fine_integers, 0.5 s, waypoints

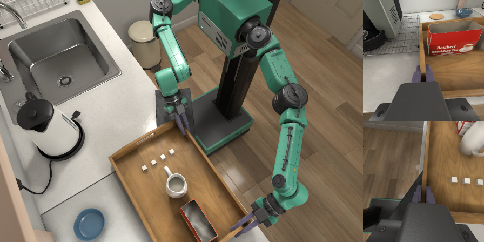R 449 270 41, 0 56 -83, 100 0 -1, 11. L 512 666 36, 81 -2 -58, -1 -100 2, 11. Camera 699 625 935, -26 -39 -88, -84 55 0
44933,27044,4123,-18857,-18735,-5699,1081,51151,66551,3559,27734,73,14297,1083

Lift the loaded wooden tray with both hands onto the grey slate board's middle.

44937,26887,4410,-18798,-18570,-5601,0,51175,66619,4209,27932,-26,14145,0
